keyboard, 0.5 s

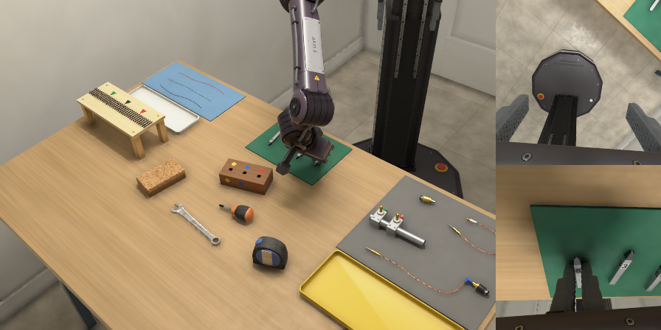R 101 936 992, 30 86 41, -81 0 58, 7. L 324 665 1151, 0 100 0, -99 0 16, 110. Camera 1755, -6 69 72, 100 8 0

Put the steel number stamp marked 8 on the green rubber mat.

R> a1 s1 z15
